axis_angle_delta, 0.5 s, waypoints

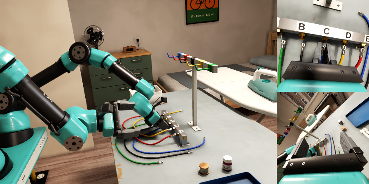R 618 -300 1048, 99 10 -14, 0 -83 -56, 94. L 791 1 838, 64 4 -77, 6 -100 0, 12. Camera 568 -961 1370, 11 94 -33, 98 -15 -9

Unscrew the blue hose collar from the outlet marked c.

right position: 0.0 0.0 0.0
left position: 0.0 0.0 -1.6; rotation: -0.16 -0.69 0.70 0.5; gripper: 2.8
